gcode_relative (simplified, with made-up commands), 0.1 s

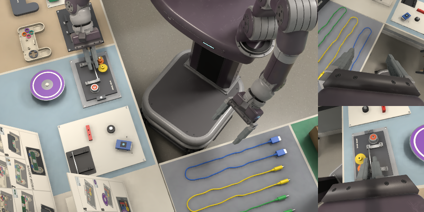R 408 -230 34, 37 55 -75, 83 -56 0, 12. L 342 284 106, 66 -14 -74, -28 -96 -7, 94. Base. Camera 938 395 1521, -34 -21 -92, -61 79 4

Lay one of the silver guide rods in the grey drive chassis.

T1 G91 G1 X0.0 Y0.0 Z0.0 A0.1 B0.1 C0.0 S17.7
